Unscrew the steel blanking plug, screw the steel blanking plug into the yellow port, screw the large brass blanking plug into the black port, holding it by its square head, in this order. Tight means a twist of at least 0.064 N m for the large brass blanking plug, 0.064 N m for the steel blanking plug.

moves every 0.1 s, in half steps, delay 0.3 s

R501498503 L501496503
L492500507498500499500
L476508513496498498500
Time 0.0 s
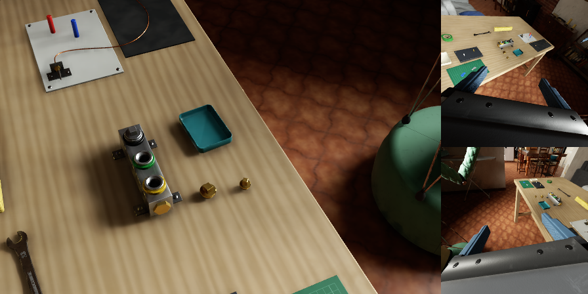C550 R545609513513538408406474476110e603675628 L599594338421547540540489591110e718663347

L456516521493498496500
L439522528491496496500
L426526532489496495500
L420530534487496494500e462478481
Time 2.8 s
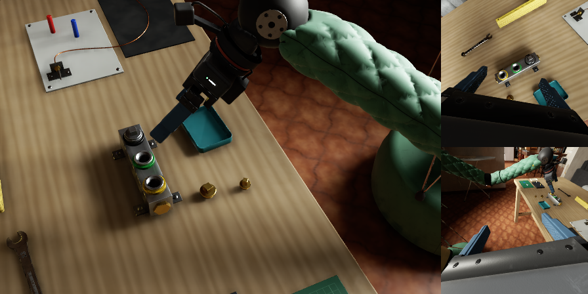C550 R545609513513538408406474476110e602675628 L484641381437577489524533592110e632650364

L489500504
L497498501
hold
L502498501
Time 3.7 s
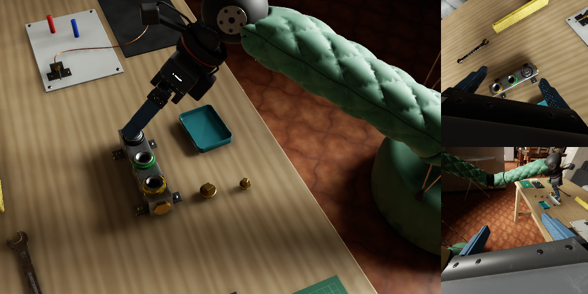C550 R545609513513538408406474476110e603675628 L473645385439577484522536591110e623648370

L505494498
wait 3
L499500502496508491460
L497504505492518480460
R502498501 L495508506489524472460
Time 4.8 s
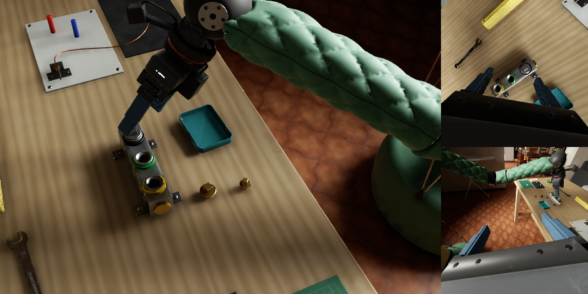C550 R545609513513538408406474476110e603675628 L472647386450586487541537584076e618643370

L496508509497536465500
L496508507499536466500
L494510508501538467500
L494514508504534470500
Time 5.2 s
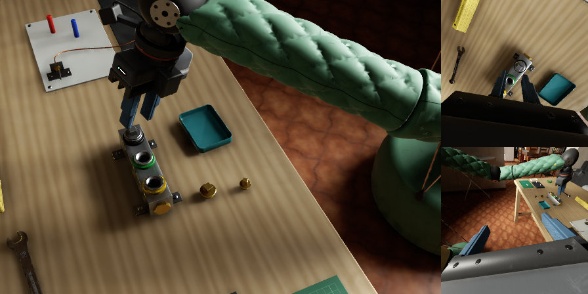C550 R545609513513538408406474476110e603675628 L470650388470595492567527569030e608632375

L496520507504530473500
L500522504503518486500
L502522501502506496500
L504518497
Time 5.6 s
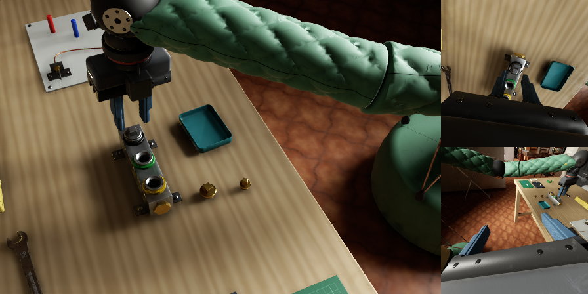C550 R545609513513538408406474476110e603675628 L468653390496600499589504545030e597621382

R504496497 L503510499500500500469
hold
hold
hold
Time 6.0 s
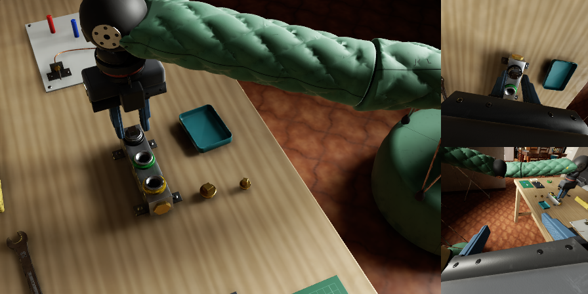C550 R545609513513538408406474476110e603675628 L468658390500600500592500540030e595619385

hold
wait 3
L504496500500458500500e487504527
L504496500499416502500
L504496500499402502500
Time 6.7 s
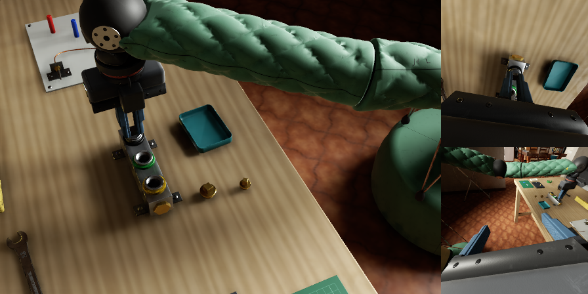C550 R545609513513538408406474476110e603675628 L468659391500600500592500540011e594620386

L504496500500400500500
L504496500502400501500e485508535
L504496500502402501500
L504496500500402500500
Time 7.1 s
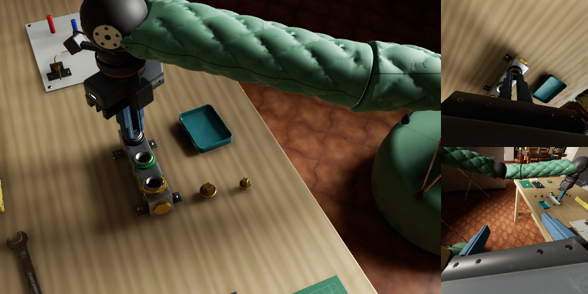C550 R545609513513538408406475476110e602675628 L468659391500600499569500572011e594622387

L503496499500400500500e482502536
L503496499500400500500
L502496501500400500500
L503496499500404500500e482498536
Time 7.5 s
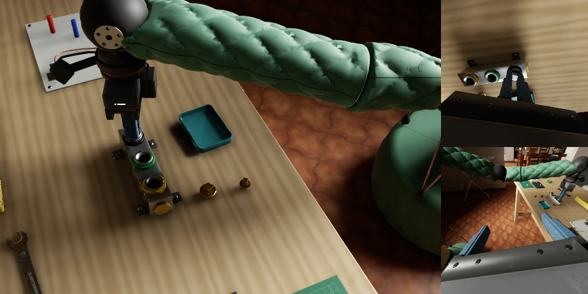C550 R545609513513538408406474476110e603675628 L468659391500600500490500599011e594626391

L503496499500404500500e486492524
L503496499500406500500
L503496499500408500500e490482511
L503496499499406502500
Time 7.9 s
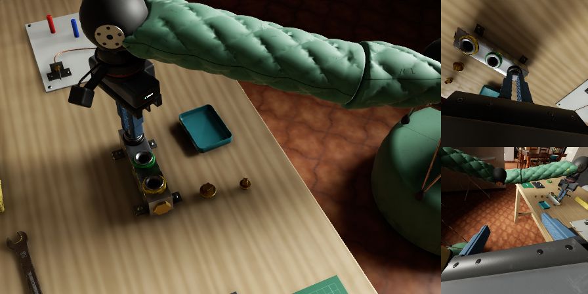C550 R545609513513538408406474476110e602675628 L468659391500600500431500572011e593629396

L503496499500406500500e490486515
L503496499500406500500e488482510
L503496499500404500512
L503496499500430500500
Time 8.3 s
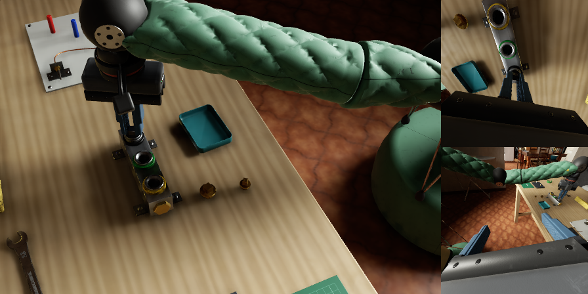C550 R545609513513538408406474476110e603675628 L468659391500600500400500499011e593629396

L503496499500472500500
hold
hold
L504498500500526500500e493472487
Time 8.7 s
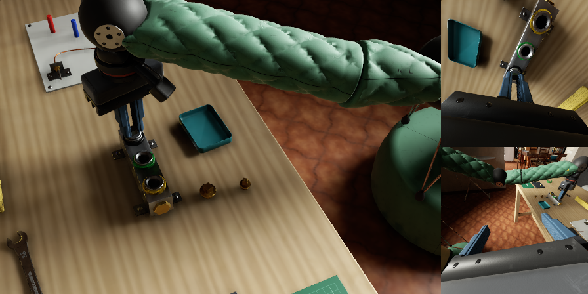C550 R545609513513538408406474476110e603675628 L468659391500600500418500442012e592629397

L504498500500568500500e499446457
L503496495502594501500e498440459
L503494495502604501500
L504496497502606501500
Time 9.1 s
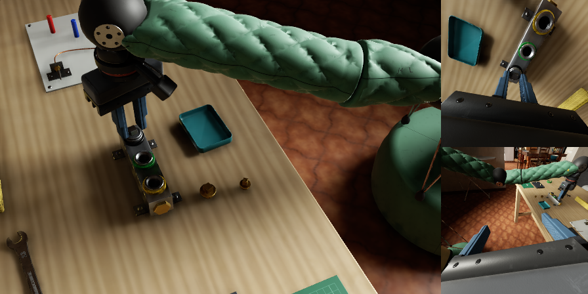C550 R545609513513538408406474476110e602675628 L468659391500600500417500444023e593628395

L504498497502604501500
L503496499500602500500
L503496499500604500500
L504496497502602501500
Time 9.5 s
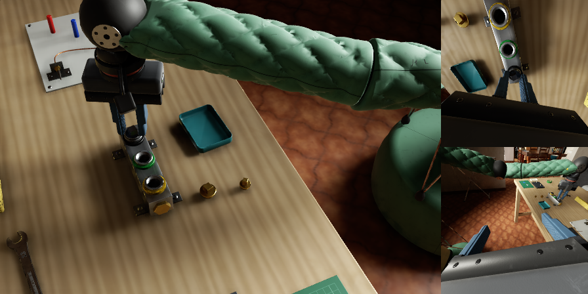C550 R545609513513538408406474476110e603675628 L468659391500600500401500515023e594620386

L504496497502604501500e487486512
L504496500500600500500
L504498502500600500500
L503496499500602500500
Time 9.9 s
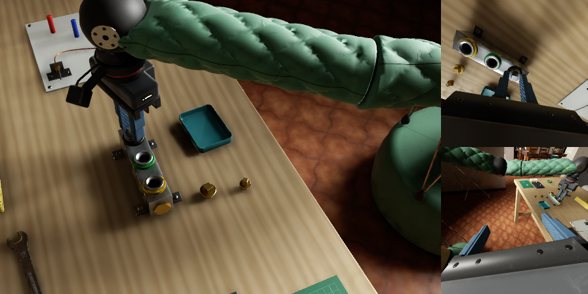C550 R545609513513538408406474476110e603675628 L468659391500600500434501575023e595616383

L503496499500602500500
L503496499502604501500
L503496499502604501500
L503498499500602500500e486492520
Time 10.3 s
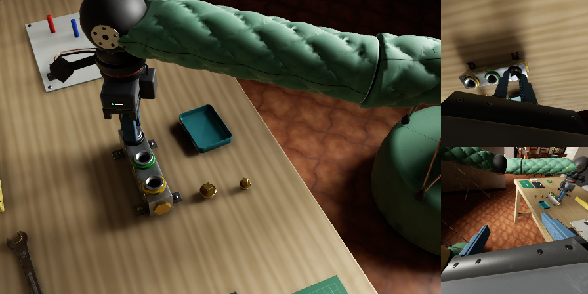C550 R545609513513538408406474476110e603675628 L468659391500600499505501600023e595613381

L504496500500604500500
L504498500501602498500
L503496499500602500500
L502496501500602500500
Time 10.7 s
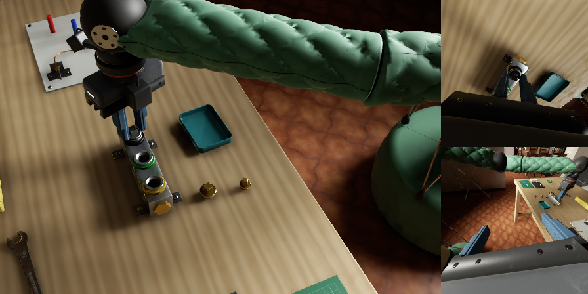C550 R545609513513538408406474476110e603675628 L468659391500600499581501559023e595611379

L503496499500602500500
L504496497500602500500
L504496497500602500500e483494521
L503496499503574499500
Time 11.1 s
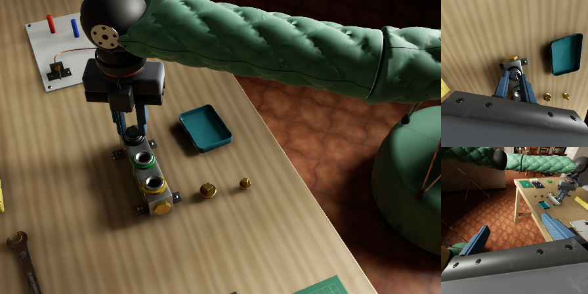C550 R545609513513538408406474476110e603675628 L468659391500600499599500485023e595608378

L504498500503532499500
L503496499
L503496499499500502477
hold
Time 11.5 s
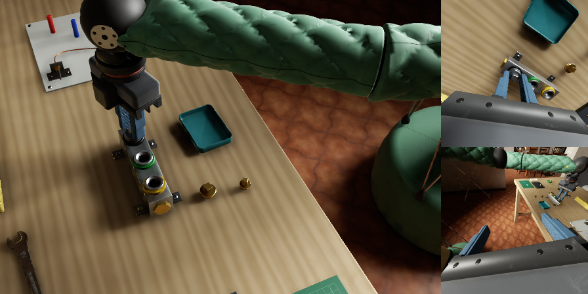C550 R545609513513538408406474476110e603675628 L468659391500600500569500427023e595606377

hold
hold
hold
hold
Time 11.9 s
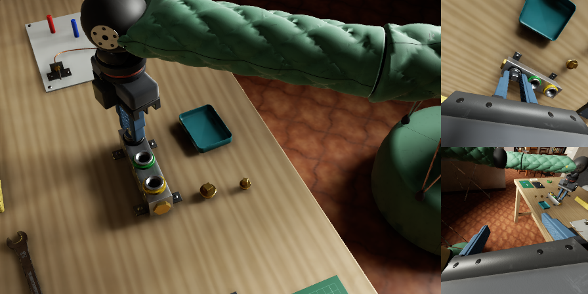C550 R545609513513538408406474476110e603675628 L468659391500600500563500422017e595606377

L503498499500456500500
L503498499500412500500
L503498499500400500500
L503498499500398500500
L503498499500398500500e487514530
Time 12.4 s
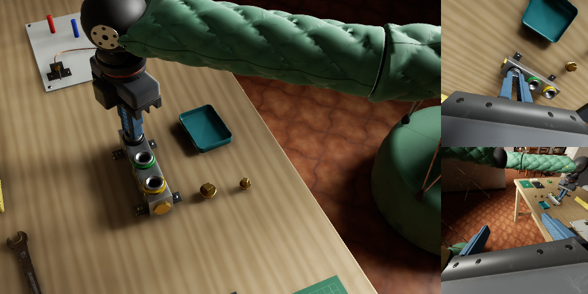C550 R545609513513538408406474476110e603675628 L468659391500600500567500425011e595606377

L503498499500398500500
L503496499500396500500
L503496499502398501500
L503496499500396500500
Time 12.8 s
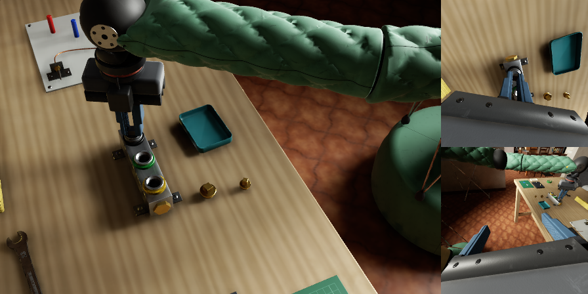C550 R545609513513538408406474476110e603675628 L468659391500600500600500503011e595608378

L504496500500398500500e487514530
L504496500499396502500
L504496500499396502500
L504498500500396500500
